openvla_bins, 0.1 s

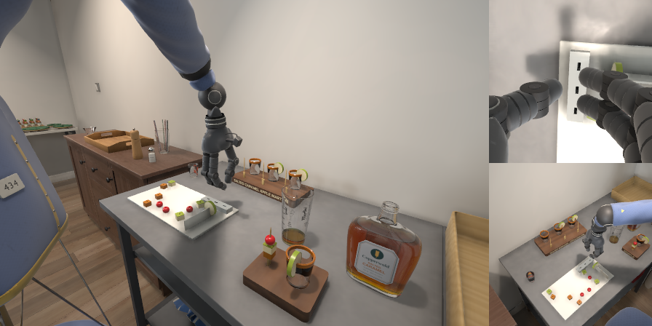R -67 55 719, 8 91 41, -63 37 -69, 15, tips 0 -20 177, 15 18 178, -15 18 178. Base. Camera 401, 1 -95 -32

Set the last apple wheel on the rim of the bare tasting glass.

119 133 120 129 128 127 25 128 128 128 128 128 128 128 128 128 128 128 128
